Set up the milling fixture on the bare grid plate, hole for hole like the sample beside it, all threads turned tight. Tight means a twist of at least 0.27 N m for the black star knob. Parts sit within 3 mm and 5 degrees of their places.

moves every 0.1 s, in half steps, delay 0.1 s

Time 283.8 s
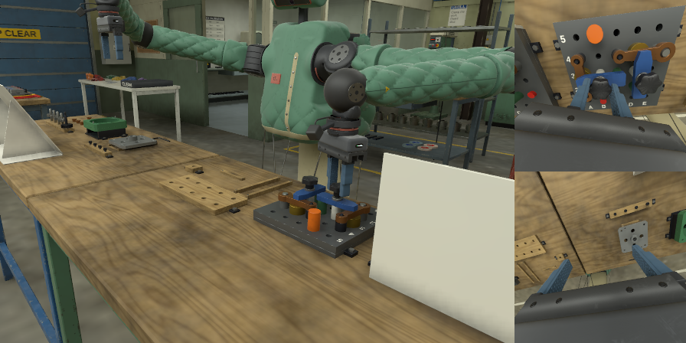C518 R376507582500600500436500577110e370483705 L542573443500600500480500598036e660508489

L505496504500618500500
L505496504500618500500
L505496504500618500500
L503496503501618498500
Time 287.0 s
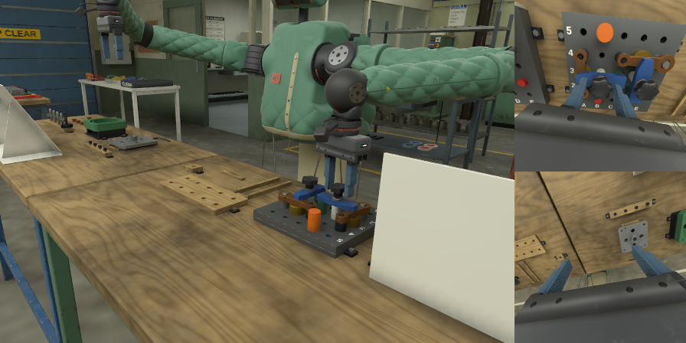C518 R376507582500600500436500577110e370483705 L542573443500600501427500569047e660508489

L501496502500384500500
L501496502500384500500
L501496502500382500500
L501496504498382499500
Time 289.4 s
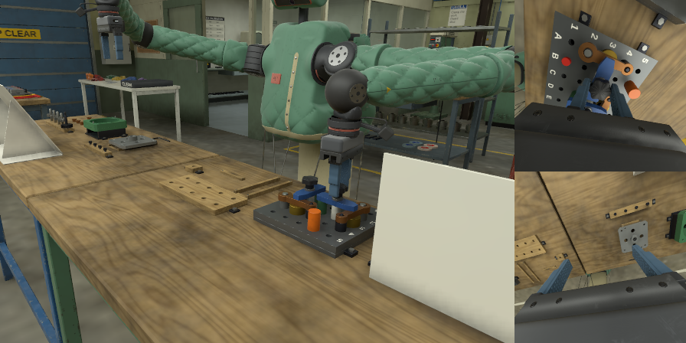C518 R376507582500600500436500577110e370483705 L542573443500600500424500435036e660507489

L503496505500618500500
L503496505500618500500
L503496505500616500500
L503496505500618500500
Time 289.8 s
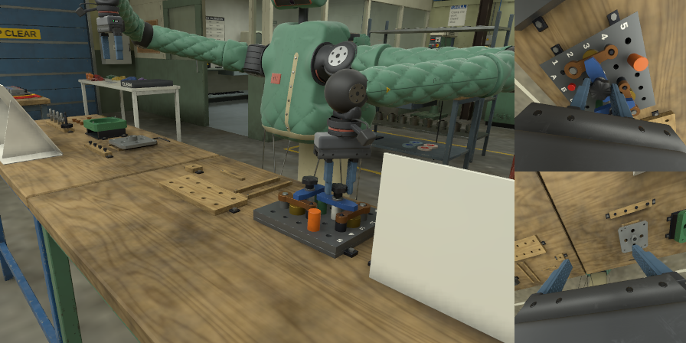C518 R376507582500600500436500577110e370483705 L542573442500600500401500513036e660507489

L503496505500616500500
L503496505500616500500
L503496505500616500500
L505496505500620500500
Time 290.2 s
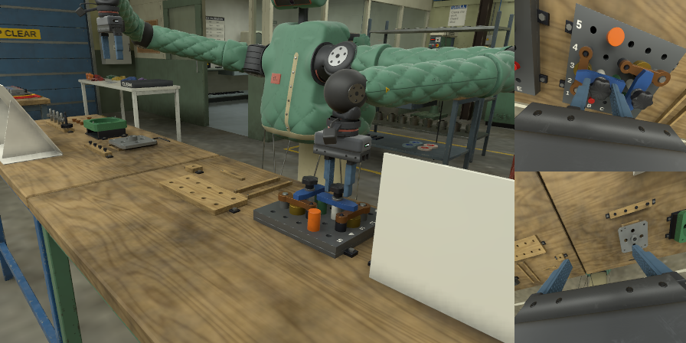C518 R376507582500600500436500577110e370483705 L542573443500600500442500581036e660508489

L505496504500620500500
L505496504500618500500
L505496504500618500500
L505496504500618500500
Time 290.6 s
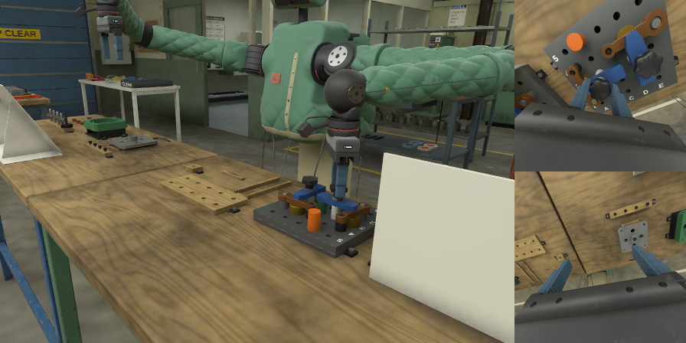C518 R376507582500600500436500577110e370483705 L542573443500600500521500598036e660507489

L505496504501618498500
L506496502501618498500
L504496501500616500500
L504496501501618498500
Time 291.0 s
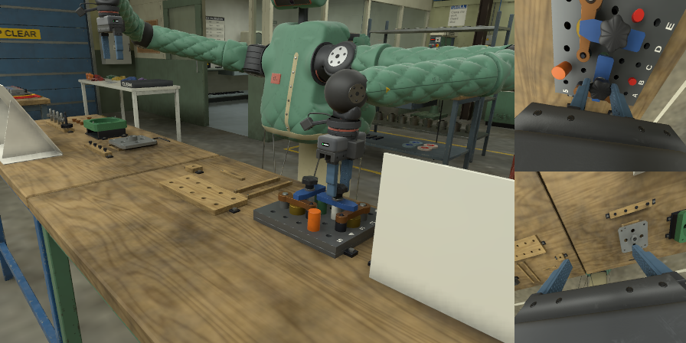C518 R376507582500600500436500577110e370483705 L542573443500600500587500550036e660507489

L504496501501616498500
L504496501498616499500
L504496501498618499500
L504496501498616499500
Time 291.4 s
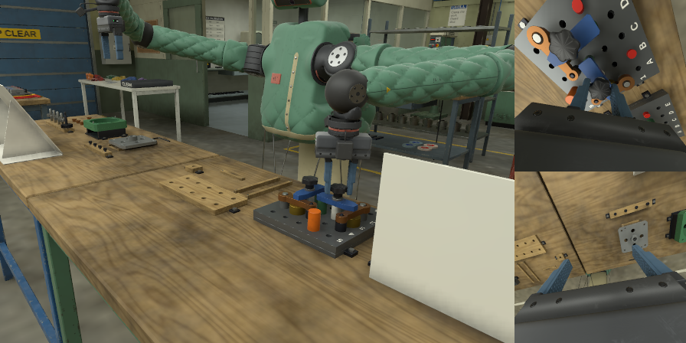C518 R376507582500600500436500577110e370483705 L542573443500600500595500469036e660507489

L504496501498612499511
L502496501498596499500
L502496501498566499500
L501496502500514500500
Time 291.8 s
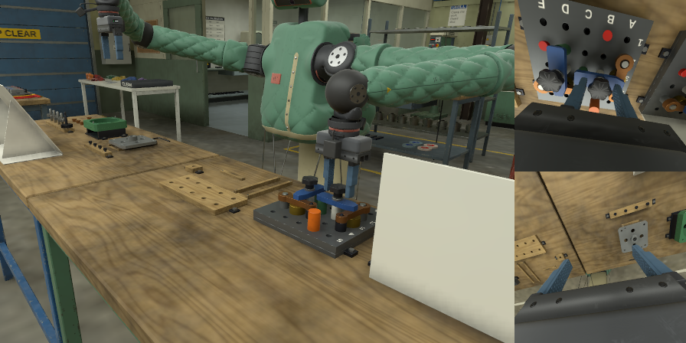C518 R376507582500600500436500577110e370483705 L542573443500600500557500418047e660507489

L501496504500466500500
L501496504500422500500
L501496502498396499500
L501496502498386499500
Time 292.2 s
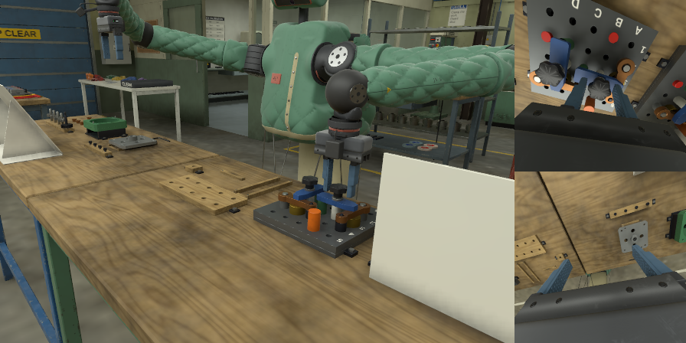C518 R376507582500600500436500577110e370483705 L542573443500600500587500450047e660507489

L501496502500384500500
L501496502500384500500
L501496502500382500500
L501496504500384500500
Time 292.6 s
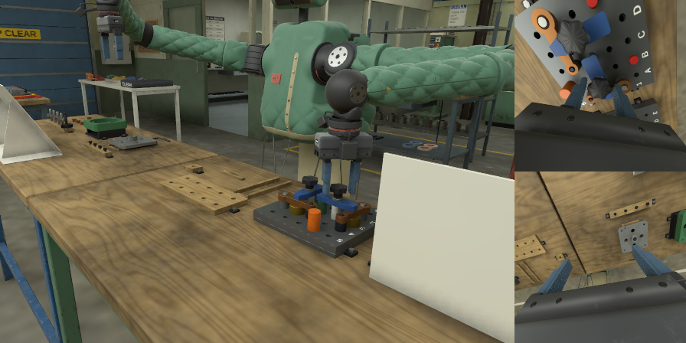C518 R376507582500600500436500577110e370483705 L542573443500600500595500530047e660507489

L501496502500384500500
L501496502500384500500
L501496502500384500500
L501496504500382500500
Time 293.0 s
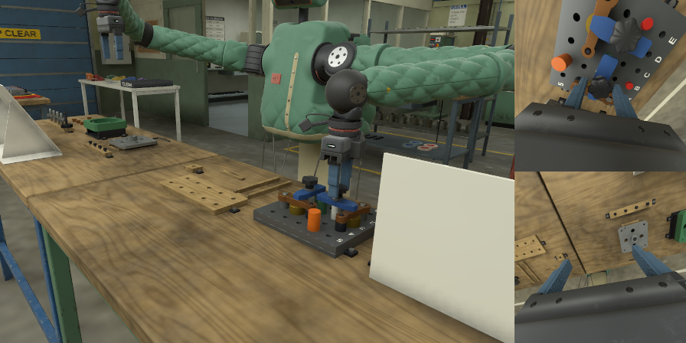C518 R376507582500600500436500577110e370483705 L542573443500600500542500591047e660507489

L501498504500384500500
L501498502500382500500
L501496502500384500500
L501496502500384500500
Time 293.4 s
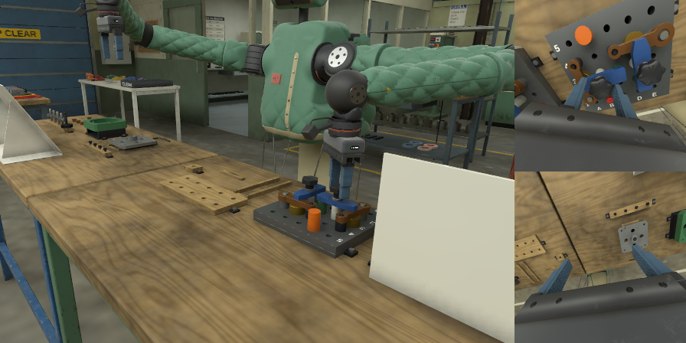C518 R376507582500600500436500577110e370483705 L542574443500600500462500592047e660507489

L501496504500384500500
L501496502500382500500
L501496502500384500500
L501496502500382500500
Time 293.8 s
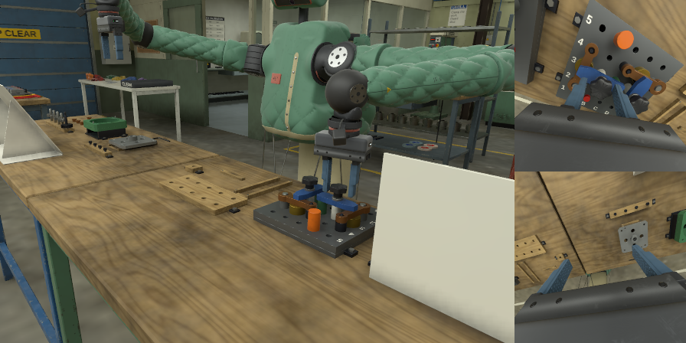C518 R376507582500600500436500577110e370483705 L542573443500600500406500534047e660506489

L501496504500384500500
L501496504500384500500
L501496502500384500500
L501496502500382500500
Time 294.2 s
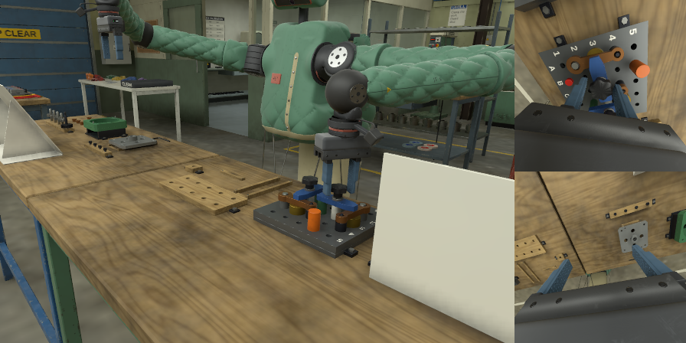C518 R376507582500600500436500577110e370483705 L542573443500600500411500454047e660506489

L501496502500384500500
L501496502500384500500
L499496502500386500500
L499496504498406499500
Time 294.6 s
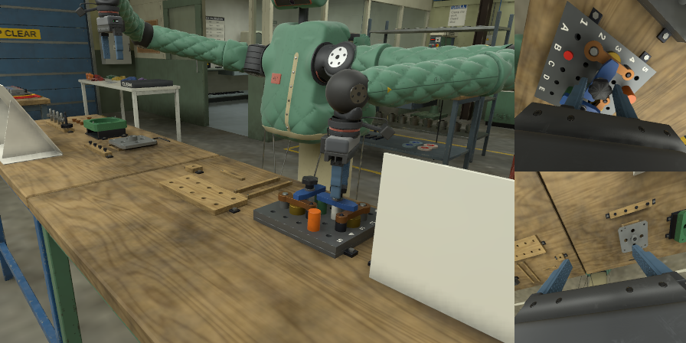C518 R376507582500600500436500577110e370483705 L542573443500600501473501404047e660506489

L501496504498432499500
L501496502500464500500
hold
hold
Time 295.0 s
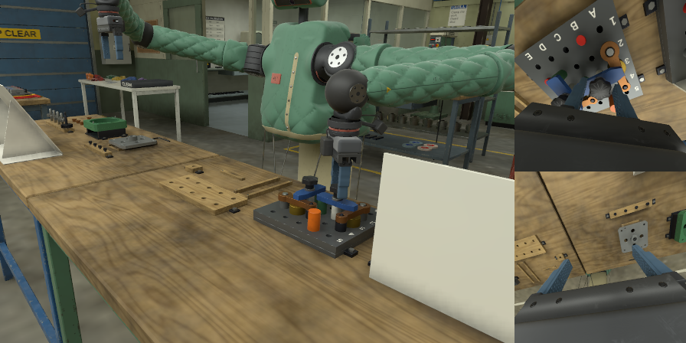C518 R376507582500600500436500577110e370483705 L542573443500600500505500400047e660507489

hold
L501496504500522500460
L501496504500550500460
L501498502499580502460
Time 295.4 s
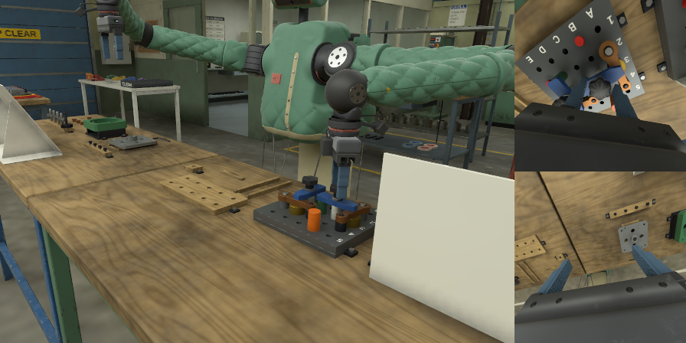C518 R376507582500600500436500577110e370483705 L542573443500600501489501401036e660507489

L503498503499604502490
L503498503498614499490
L503498503498618499490
L501498502500618500500
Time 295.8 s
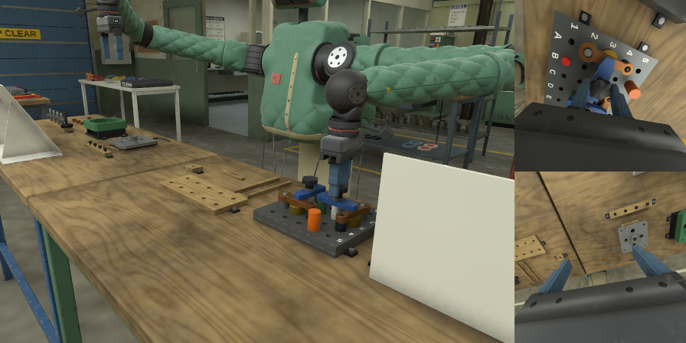C518 R376507582500600500436500577110e370483705 L542573443500600500423500436036e660507489

L501498502500616500500
L503498503499618502500
L503498503500618500500
L503498503500618500500
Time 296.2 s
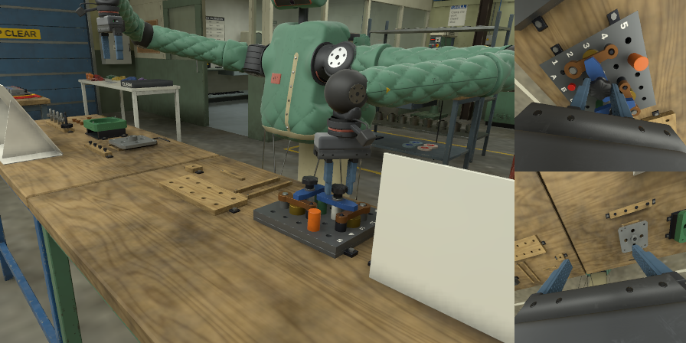C518 R376507582500600500436500577110e370483705 L542573443500600500401500513036e660507489

L503498503500616500500
L503498503500616500500
L503498503500618500500
L503498503500618500500
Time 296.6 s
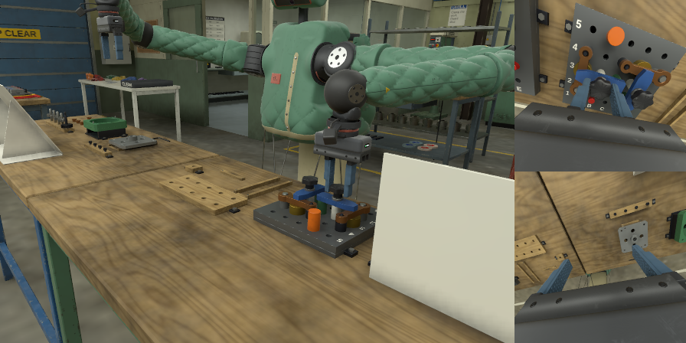C518 R376507582500600500436500577110e370483705 L542574443500600500443500582036e660507489

L503498503500616500500
L503498503500618500500
L503498503500618500500
L503498503500618500500
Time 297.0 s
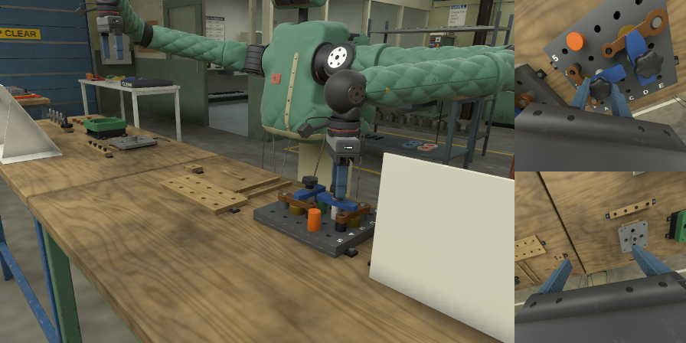C518 R376507582500600500436500577110e370483705 L542574443500600500522500598036e660507489

L503498503500616500500
L503498503500618500500
L503498503500618500500
L504498501500616500500
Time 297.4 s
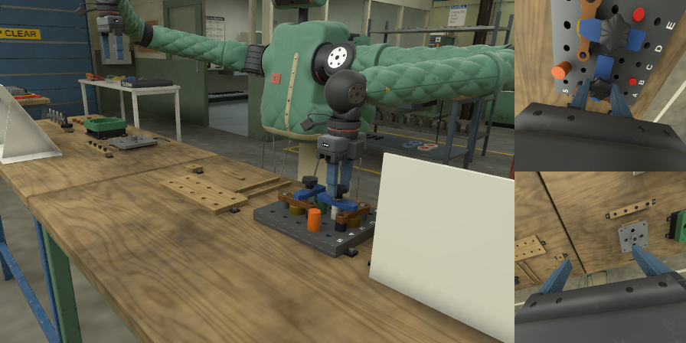C518 R376507582500600500436500577110e370483705 L542574443500600500587500550036e660506489

L504498501500616500500
L504498501500616500500
L504498501500618500500
L503498503500618500500
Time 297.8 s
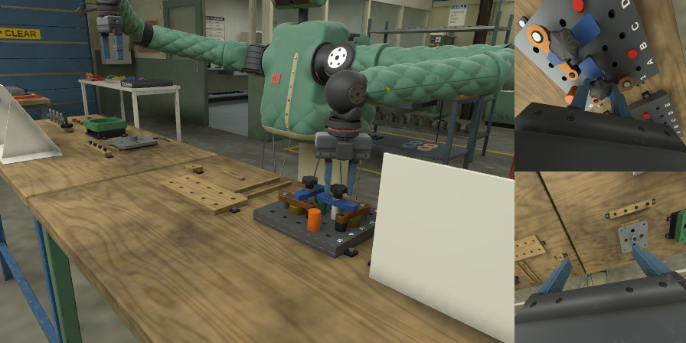C518 R376507582500600500436500577110e370483705 L542574443500600500596500471036e660506489

L503498503500614500511
L503498503500592500500
L503498503500568500500
L501496502498516499500
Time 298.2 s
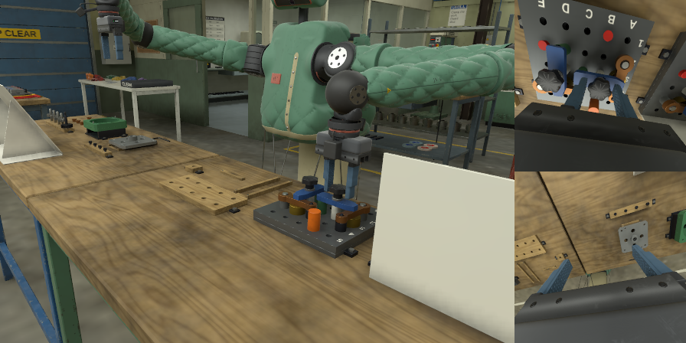C518 R376507582500600500436500577110e370483705 L543574443500600500557500418047e660506489

L499494502498468499500
L499494502500426500500
L501496502500400500500
L501498502500388500500
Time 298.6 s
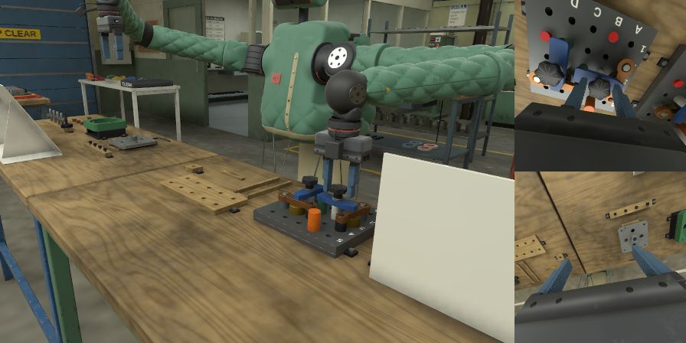C518 R376507582500600500436500577110e370483705 L542574443500600500585500448047e660506489

L501496504500384500500
L501496504500386500500
L501496502500386500500
L501496502498384499500
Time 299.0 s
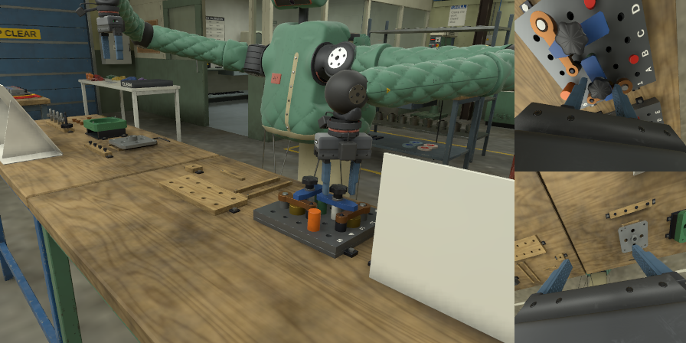C518 R376507582500600500436500577110e370483705 L542574443500600500596500527047e660506489

L501496502498384499500
L501496504500386500500
L501496502500386500500
L503496503500386500500
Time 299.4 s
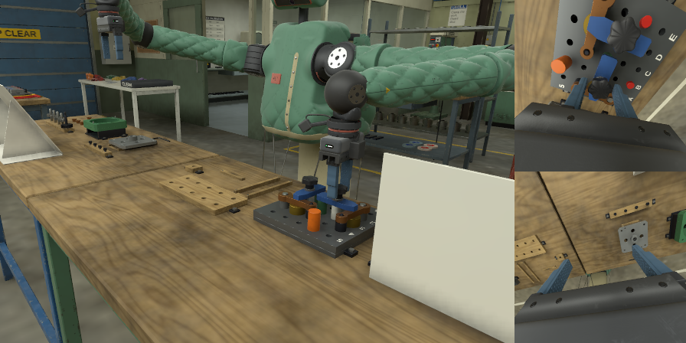C518 R376507582500600500436500577110e370483705 L542574443500600500547500588047e660507489

L503498503500386500500
L501496502500384500500
L501496504500384500500
L501496504500384500500
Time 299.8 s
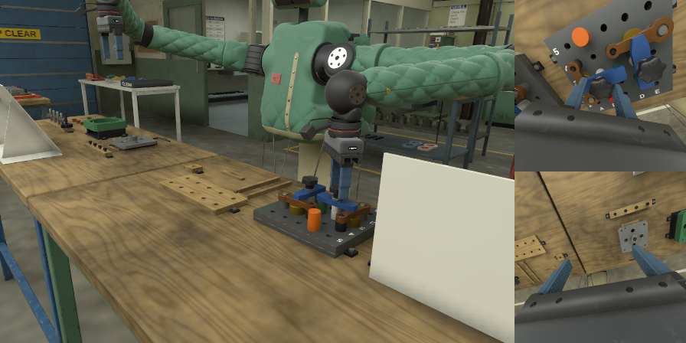C518 R376507582500600500436500577110e370483705 L542574443500600500468500595047e660507489

L501496502500386500500
L501496502500388500500
L501496502500388500500
L501498504500388500500
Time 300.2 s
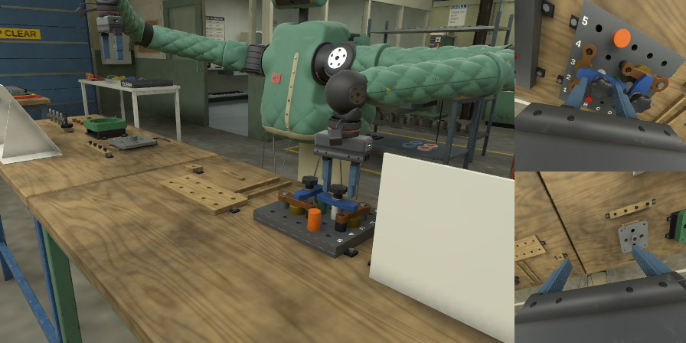C518 R376507582500600500436500577110e370483705 L542574443500600501410500543047e660507489

L501498504500386500500
L501496502500384500500
L501496502500386500500
L501496502498386499500
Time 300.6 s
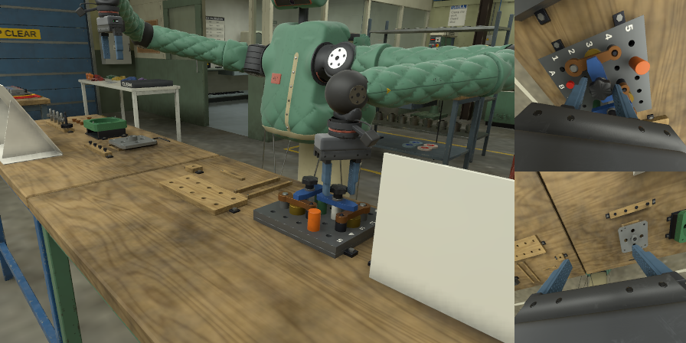C518 R376507582500600500436500577110e370483705 L542574443500600501407500463047e660506489

L501496504498390499500
L501496504500406500500
L501496502500432500500
L501496502500464500500
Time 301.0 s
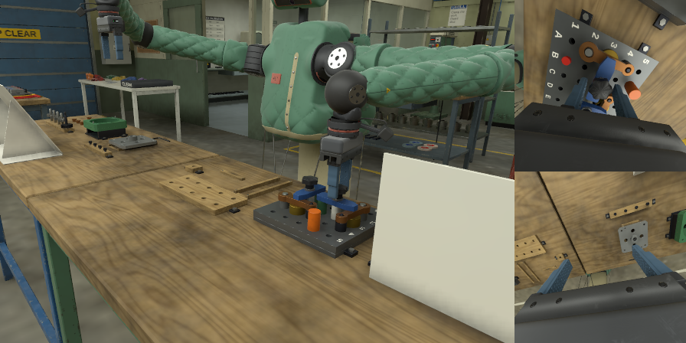C518 R376507582500600500436500577110e370483705 L542574443500600501448500414047e660506489

hold
hold
hold
L501496502499522502460
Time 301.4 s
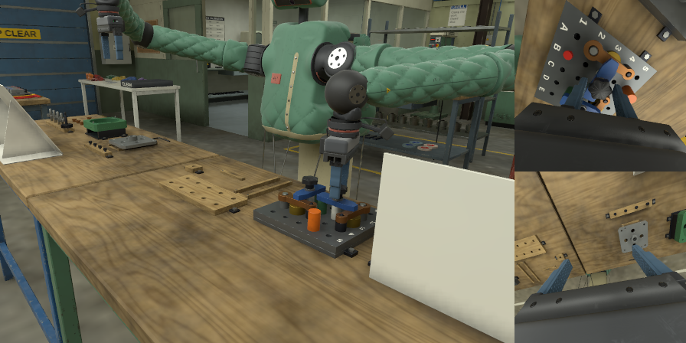C518 R376507582500600500436500577110e370483705 L542574443500600501453501411047e660506489

L501496502499548502460
L503496503498576499460
L503498503498600499460
L503498503500610500500
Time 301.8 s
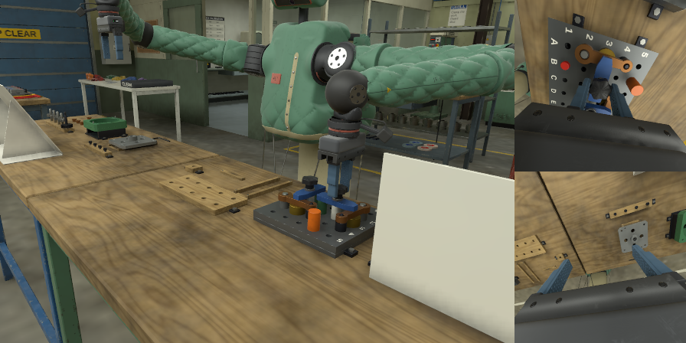C518 R376507582500600500436500577110e370483705 L542574443500600500417500444036e660506489

L503498505500614500500
L503498505500612500500
L503498505500612500500
L503498505500614500500
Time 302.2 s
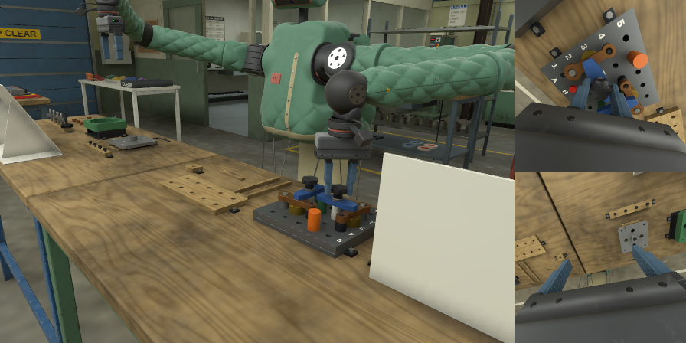C518 R376507582500600500436500577110e370483705 L542574443500600501402500520036e660506489

L503498503500612500500
L503498503500614500500
L503498503500612500500
L503498503500612500500
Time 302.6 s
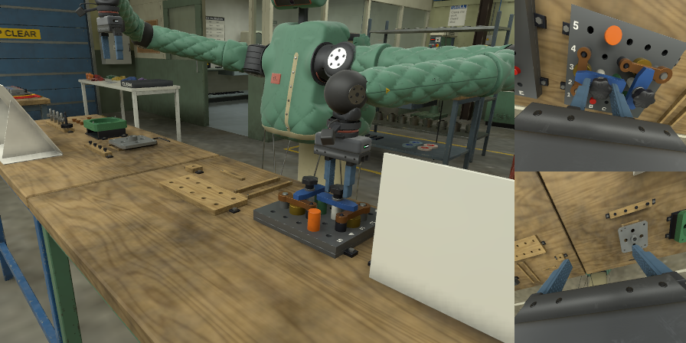C518 R376507582500600500436500577110e370483705 L542574443500600500445500583036e660507489

L503498503500614500500
L503498503500610500500
L503498503500612500500
L503498503500612500500
